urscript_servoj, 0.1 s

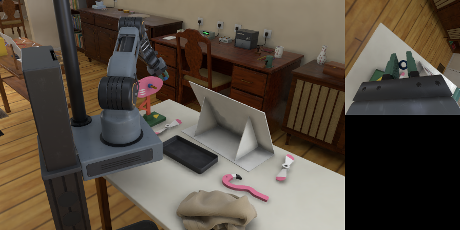R joints -60 53 75 -53 37 -152, 455 504 981, 62 11 -78, 76 -35 55, 21. Torso joints 585. Base. Camera -163 -895 1556, 38 79 -47, 90 -43 1
servoj([-1.0480, 0.9282, 1.3119, -0.9272, 0.6478, -2.6544])
rq_move(199)
set_torso([0.585])
set_base([0.000, 0.000, 0.0000])

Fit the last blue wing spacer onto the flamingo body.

servoj([-1.1494, 0.9394, 1.2831, -0.9490, 0.8706, -2.6561])
rq_move(255)
set_base([0.000, 0.000, -0.0002])
